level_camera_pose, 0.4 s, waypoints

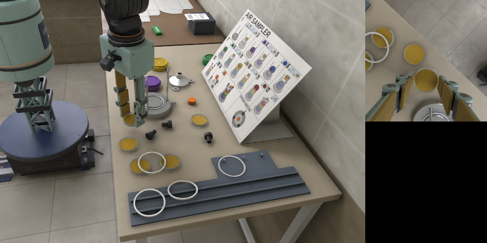R -115 558 653, 0 100 -1, -75 1 66, 54. Base. Camera 632, 4 66 75, 100 -7 0
R471640413500600499425501566054 B500500500

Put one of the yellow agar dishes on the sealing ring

R473609419500600500432500574051
